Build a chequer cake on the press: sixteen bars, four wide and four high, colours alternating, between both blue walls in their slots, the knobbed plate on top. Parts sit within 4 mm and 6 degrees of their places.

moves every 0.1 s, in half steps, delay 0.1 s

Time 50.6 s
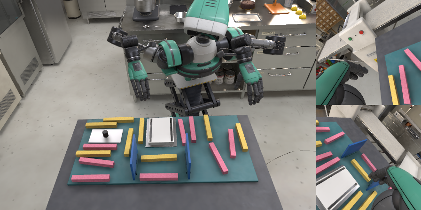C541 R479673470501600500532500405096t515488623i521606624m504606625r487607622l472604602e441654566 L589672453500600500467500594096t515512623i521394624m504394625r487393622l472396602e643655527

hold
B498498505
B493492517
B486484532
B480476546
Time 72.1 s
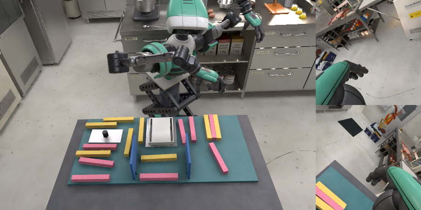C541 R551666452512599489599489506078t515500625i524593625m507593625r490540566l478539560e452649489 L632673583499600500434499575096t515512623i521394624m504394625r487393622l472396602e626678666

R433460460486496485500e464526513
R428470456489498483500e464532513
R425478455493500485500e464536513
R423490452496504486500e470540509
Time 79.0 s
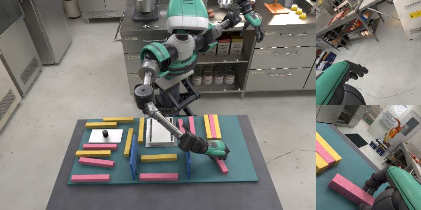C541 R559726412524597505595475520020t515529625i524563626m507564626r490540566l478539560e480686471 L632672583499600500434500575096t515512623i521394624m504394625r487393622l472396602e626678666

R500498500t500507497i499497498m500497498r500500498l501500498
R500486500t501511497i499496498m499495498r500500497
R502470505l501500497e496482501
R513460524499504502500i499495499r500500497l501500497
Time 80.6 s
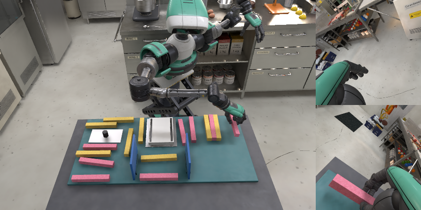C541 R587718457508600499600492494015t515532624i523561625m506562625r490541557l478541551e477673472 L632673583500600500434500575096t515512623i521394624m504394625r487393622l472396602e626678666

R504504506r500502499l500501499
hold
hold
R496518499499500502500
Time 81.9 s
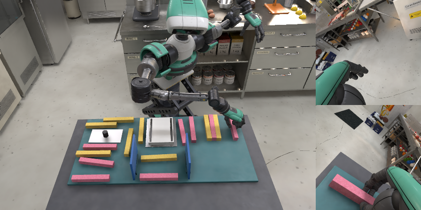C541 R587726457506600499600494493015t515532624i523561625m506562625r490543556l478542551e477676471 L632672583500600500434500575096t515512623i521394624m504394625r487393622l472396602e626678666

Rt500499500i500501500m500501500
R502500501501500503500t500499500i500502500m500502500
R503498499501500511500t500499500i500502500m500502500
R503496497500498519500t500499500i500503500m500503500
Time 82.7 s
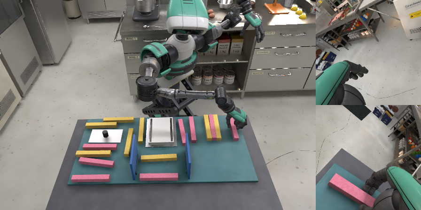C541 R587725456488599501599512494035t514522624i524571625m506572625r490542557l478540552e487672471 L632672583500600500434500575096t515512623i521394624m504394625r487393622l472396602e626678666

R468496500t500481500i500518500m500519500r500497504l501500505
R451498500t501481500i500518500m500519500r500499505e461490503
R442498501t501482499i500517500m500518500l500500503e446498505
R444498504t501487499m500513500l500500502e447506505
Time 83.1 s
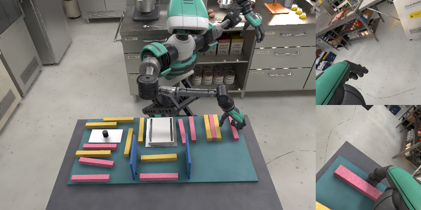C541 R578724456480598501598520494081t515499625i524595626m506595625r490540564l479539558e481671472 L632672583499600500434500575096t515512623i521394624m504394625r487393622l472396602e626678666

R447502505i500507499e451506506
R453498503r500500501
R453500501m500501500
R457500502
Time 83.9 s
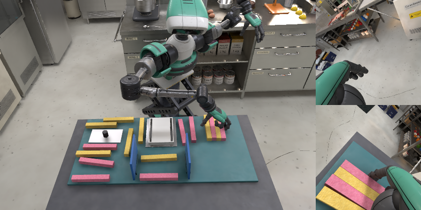C541 R564725457490599500599510494096t515489623i524605624m506605625r490540566l479539559e462675476 L632672583499600500434499575096t515512623i521394624m504394625r487393622l472396602e626678666

R497504508499500485500
hold
hold
hold
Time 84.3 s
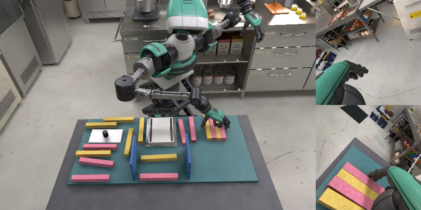C541 R564726459499600499600501494096t515489623i524605625m506605625r490540566l479539559e458677477 L632672583500600500434500575096t515512623i521394624m504394625r487393622l472396602e626678666

hold
R498500499
R498502499
R500502500
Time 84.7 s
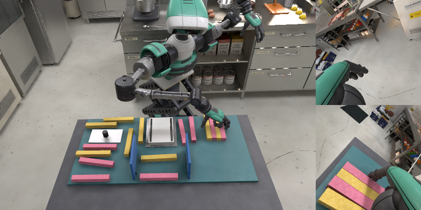C541 R564726459499600499600501494096t515489623i524605625m506605625r490540566l479539559e458677477 L632672583500600500434500575096t515512623i521394624m504394625r487393622l472396602e626678666

hold
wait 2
Rt500504501i500494501m500494500
R500502500t500510501i500489501m500489500
Rt499512501i500487501m500488500
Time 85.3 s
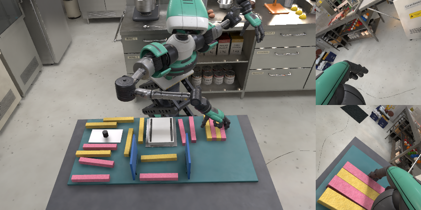C541 R564727459499600499600501494092t516493624i524600626m506600625r490540566l479539559e458677477 L632672583500600500434500575096t515512623i521394624m504394625r487393622l472396602e626678666

Rt499512500i500502500m500489500
Rt500502501i500502500m500501500r500500499
Rt500506502i500499501m500500501r500500498l500500498
Rt501508502i500494501m500498500r500500497l501500497
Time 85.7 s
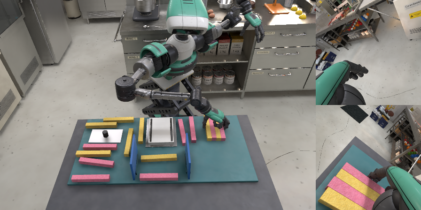C541 R564727458499600499600501494085t515497625i524598626m506597625r490540565l479539559e458677477 L632672583500600500434500575096t515512623i521394624m504394625r487393622l472396602e626678666

Rm500496500r500500497
Rt501509501i500495500m500494500r500500497l501501497
Rr500500497
Rr500500497l500500498
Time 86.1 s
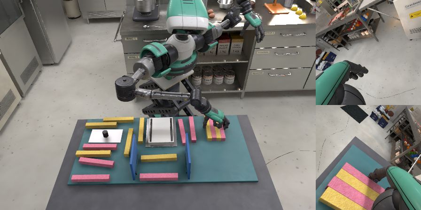C541 R564727458499600499600501494080t516500625i524595626m506595626r490540561l479540555e458677477 L632672583499600500434500575096t515512623i521394624m504394625r487393622l472396602e626678666

Rt500509501i499496501m500495500r500500497l500500498
Rl500500498
R499496502r500501497l500501498
R497484501i500496500l500501498
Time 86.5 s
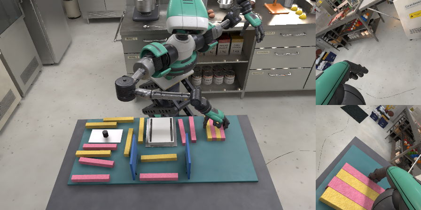C541 R564727459499600500600501494079t515501626i523595626m506595626r490540558l479540553e458677477 L632672583500600500434500575096t515512623i521394624m504394625r487393622l472396602e626678666

R492470499
R469464498r500501499l500501499
R444466498500498500500
R419472495r499502499
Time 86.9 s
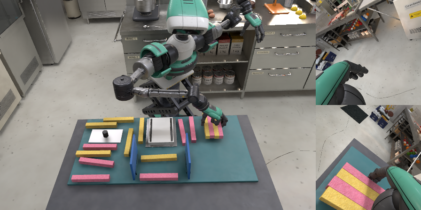C541 R557720458499600499600501494079t515501626i524594626m506595626r490541557l478542551e453677480 L632673583499600500434499575096t515512623i521394624m504394625r487393622l472396602e626678666

R404482497502498501500t501508500
R398486495
R398486495m499495499
R398486495t500508500i500495500m499494499
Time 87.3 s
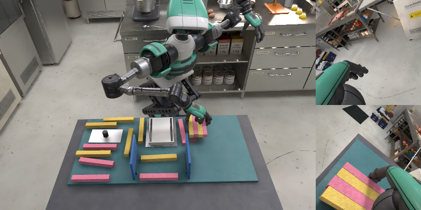C541 R536717457500600499600500495078t516501625i524594626m506594626r490542556l478542551e437682491 L632672583499600500434499575096t515512623i521394624m504394625r487393622l472396602e626678666

R398488497501498503500t500509500
R398486497t500510500i500495500m500494500e455526557
R398488495499498502500t500511500i500494500m500494500e462530555
R401490493e469530553 Le499498502
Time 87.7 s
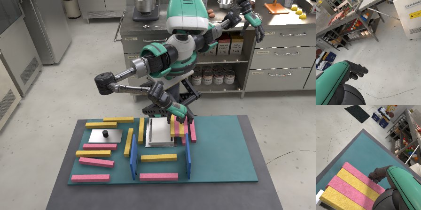C541 R517715457499600499600501496078t516501625i524593625m506593625r490542556l478542551e429686501 L632673583499600500434499575096t515512623i521394624m504394625r487393622l472396602e626678666

R407494493502498501500t499511501m500494500
R427504496502498501500i500495501
R449514500501498503500
R477510499
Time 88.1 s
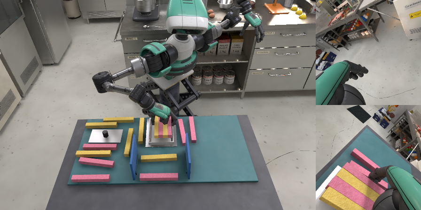C541 R498715456499600499600501497077t515501625i524593626m506593625r490542556l478542551e423691513 L631672583500600500434500575096t515512623i521394624m504394625r487393622l472396602e626678666

R494504498
hold
hold
hold
hold
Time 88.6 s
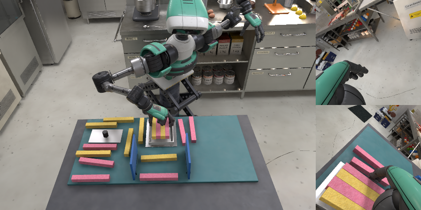C541 R497716455499600500600501498077t515501625i524593626m506593625r490542556l478542551e422692513 L632672583500600500434500575096t515512623i521394624m504394625r487393622l472396602e626678666

R500496500
hold
Rt501511500
hold
hold
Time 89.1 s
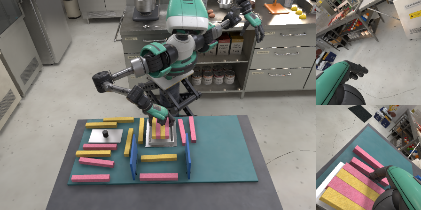C541 R497716455499600500600501498077t516501625i524593626m506593625r490542556l478542551e422691513 L632672583500600500434500575096t515512623i521394624m504394625r487393622l472396602e626678666

hold
Rt500511501
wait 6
Ri499495500
hold
R500504500
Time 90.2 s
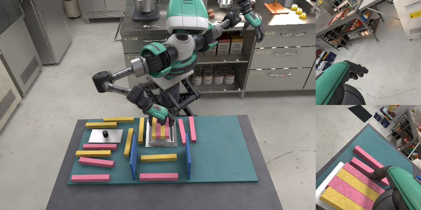C541 R497716455499600500600501498077t516501625i523593626m506593625r490542556l478542551e422691513 L632672583500600500434500575096t515512623i521394624m504394625r487393622l472396602e626678666

R502516501496500499500
R502524501i500495501
R502520501t499511501
R500512500
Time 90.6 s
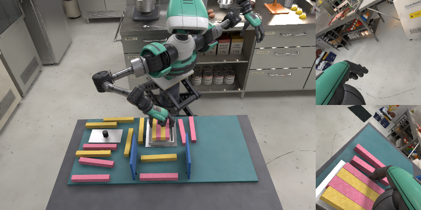C541 R498720455499600498600501498077t516501625i523593626m506593625r490542556l478542551e422692515 L632672583500600500434500575096t515512623i521394624m504394625r487393622l472396602e626678666

hold
hold
hold
Rt500510500
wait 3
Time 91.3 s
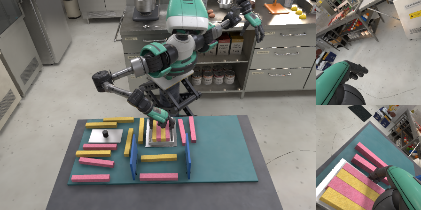C541 R498721455499600498600501498077t515501625i523593626m506593625r490542556l478542551e422692515 L632672583500600500434500575096t515512623i521394624m504394625r487393622l472396602e626678666

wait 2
R499500502t500507501i500496500m500496500
R499502502t500502500i500499500m500499500
Rt500499500i500501500m500501500
Rt500499500i500502500m500502500
Rt500499500i500502500m500502500
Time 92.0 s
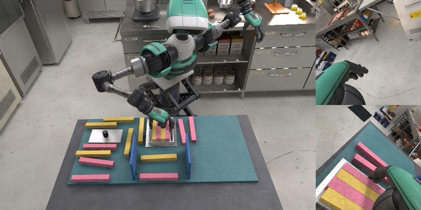C541 R497721455499600498600501498080t515499624i523594626m506594625r490542556l478542551e422692515 L632672583500600500434500575096t515512623i521394624m504394625r487393622l472396602e626678666

R500496500t500499500i500502500m500502500
R500488500t500495500i500503501m500507500r500499502l500499501
R500478500t500491499i500506500m500509500r500499504l501498503
R500468500i500506499m500507500l501498506
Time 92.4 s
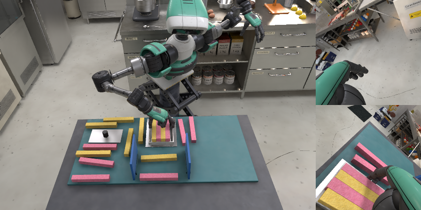C541 R497719455499600498600501498093t515493624i524599626m506601625r490541558l478541552e422692515 L632672583500600500434500575096t515512623i521394624m504394625r487393622l472396602e626678666

R500464500t500496499i500505499r500499506l500500504e506504489
R502476501l500499503
Rt500501500r500499505l500500502
Rr500500502
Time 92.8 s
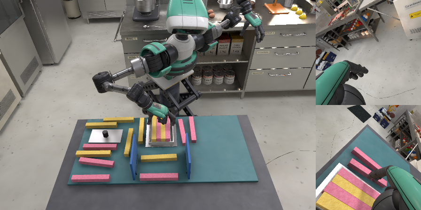C541 R498714455499600498600501498096t515489623i524604625m506604625r490540563l478540557e423692513 L632672583500600500434500575096t515512623i521394624m504394625r487393622l472396602e626678666

Rr500500502l501500502
R496498499t500506501i500496501m500497500
R479494493499502496500t500512501i500490501m500492500
R458492486501502492500t500515501i500487500m500488500l500500501
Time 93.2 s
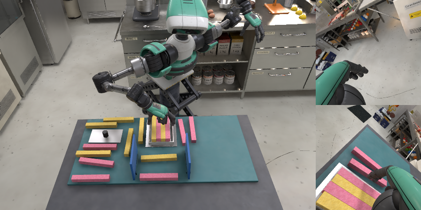C541 R496713455500600498600500497090t515495624i524600626m506601625r490540566l479539559e422692514 L632673583499600500434499575096t515512623i521394624m504394625r487393622l472396602e626678666

R436488476499502489500t500512500i500490499m500488500
R420484468500502487500t500512500i500491499m500488500
R411484465501502485500t500513500i500488500m500488500e498514512
R409484464501502484500t500514500i500487500m500488500e500514506
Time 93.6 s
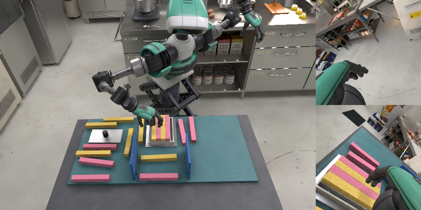C541 R480710448510599498599490495060t515511624i524585625m506586625r490540566l478539560e421695518 L632672583499600500434500575096t515512623i521394624m504394625r487393622l472396602e626678666

R409486464501502484500t500511500i500487500m500488500e503508499
R411490465501504485500t500508500i500489500m500488500
R424512470500502487500t500501500i500499500m500498500
R443540476501502492500i500499500m500499500
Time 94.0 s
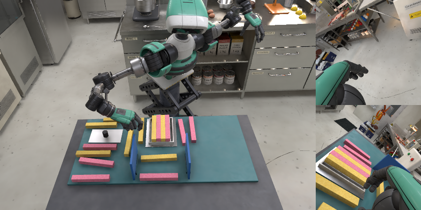C541 R463708442521598498597478493036t515522625i524572625m506573625r490540566l478539560e421696517 L632672583499600500434500575096t515512623i521394624m504394625r487393622l472396602e625678667

R469548485t500499500m500499500
R491544495500500500500t500505499i500496500m500495499l500500499
R500526500t500502500i500499500m500498500l501500500
Rt500502500m500499500
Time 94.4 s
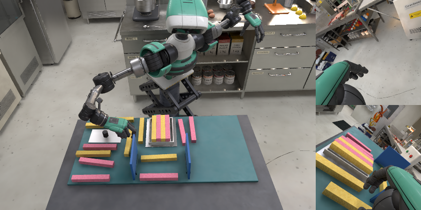C541 R458718439524597498597476493033t515523624i524571625m506571625r490540566l478539559e421696518 L632673583499600500434499575096t515512623i521394624m504394625r487393622l472396602e625678667

Rt501505499i500498499m500498499r500500499l500500499
R500500500t500501500i500499500m500499500r500500501l500499500
Rt500505499i500497500m500498500r500500499l500500499
Rt500507499i500496500m500496500r500500497l500500498
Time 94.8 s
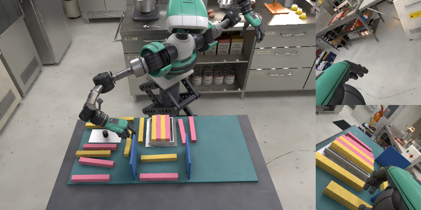C541 R458718439524597498597476493029t515526624i524570625m506570625r490540566l479539559e421697518 L632672583500600500434500575096t515512623i521394624m504394625r487393622l472396602e625678667

R500510500t500498500i500500501m500500501r500500501l500500501
R499528502501502498500t500496501r500500501
R499536502i500502500m500502500
R500530500
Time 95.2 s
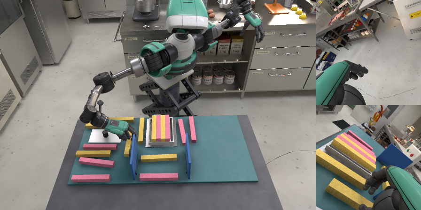C541 R458722440525597498597475492029t515525624i524570626m506569626r490540566l478539560e421697519 L632672583499600500434500575096t515512623i521394624m504394625r487393622l472396602e625678667

R500518500
hold
R500500500
hold
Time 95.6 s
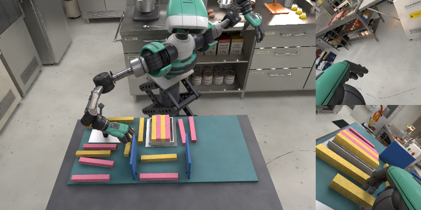C541 R458726439525597498597475492030t515524624i524570625m506569625r490540566l478539560e421698520 L632672583500600500434500575096t515512623i521394624m504394625r487393622l472396602e625678667

hold
R500500500t500506500i500496500m500496500
hold
Rt500506500i500496500m500496500
R500500500t500505500i500496500m500496500
Rt500499500i500496500m500501500
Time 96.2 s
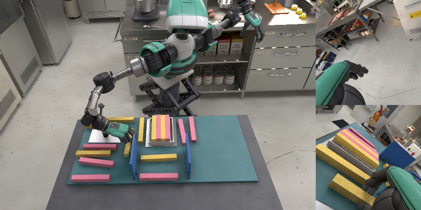C541 R458726439525597498597475492022t515529625i524566625m506566625r490540566l478539560e421698520 L632672583500600500434500575096t515512623i521394624m504394625r487393622l472396602e625678667

Rt500501499i500501500m501500500
Rt500506498i500499499m500498499r500500499l501500499
R500498500t501511497i499497499m500495499r500500497l501500497
R499482502t501512497i499495499m499495498
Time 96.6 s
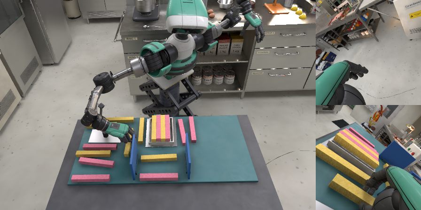C541 R458726439525597498597475492020t515531624i524565625m506566625r490540566l479539559e421698520 L632672583500600500434500575096t515512623i521394624m504394625r487393622l472396602e625678667

R499462502t501510497i499495499m500495498r500500497e501500496
R502436501r500500497l501501497e504498489
R506414502i500495499
R512398502t500508498r500500497
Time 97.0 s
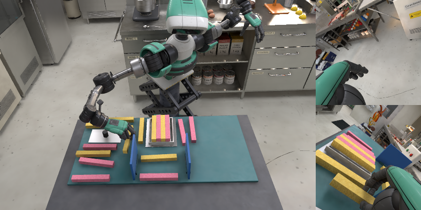C541 R458716440525597498597475492016t515533623i523564625m506564624r490540562l479539556e422697517 L632672583500600500434500575096t515512623i521394624m504394625r487393622l472396602e626678666

R520398505r500500497l500500498
R537410509499498502500
R559430512501498504500t501509498m500495499r500501497l500500498
R584464514501498504500
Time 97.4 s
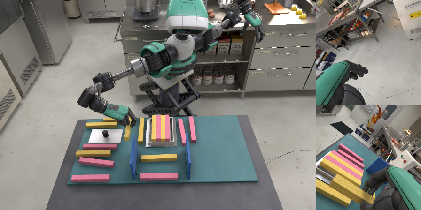C541 R464695441524597498597476493016t515533624i524563625m507564624r490540559l479540553e423692512 L632672583500600500434500575096t515512623i521394624m504394625r487393622l472396602e626678666

R602498518501498504500
R607518520500498506500t501510497i499495498r500501499l500501499e504502493
R607524520500500506500e506500487
R607528520501500504500e507494486
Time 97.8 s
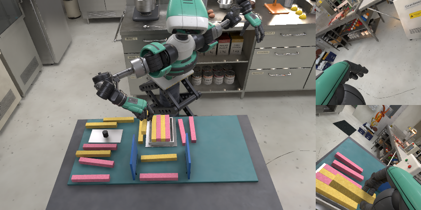C541 R483694444519598498598480494016t515533624i524563625m507563625r490541557l479540552e424691511 L632673583500600500434499575096t515512623i521394624m504394625r487393622l472396602e626678666

R608530518501498504500i499495499r499501499l500501499e509486480
R605530519501498504500e516486472
R605530519499498504500
R608530518499498504500
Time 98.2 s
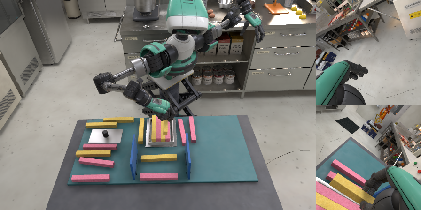C541 R506700448515599499599485495015t515533624i523563625m507563625r490542556l478541551e426688505 L632672583500600500434500575096t515512623i521394624m504394625r487393622l472396602e626678666

R608530518501498504500
R607530520501498504500
R607530520499500504500
R604534519499500504500
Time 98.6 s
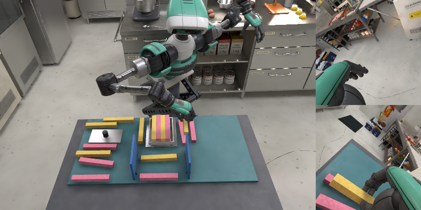C541 R529707452510599500599490497015t515533624i523563625m507563625r490542556l478542551e433683495 L632672583500600500434500575096t515512623i521394624m504394625r487393622l472396602e626678666

R596540516499498504500
R570544511
R540542507
R516526503500500500500
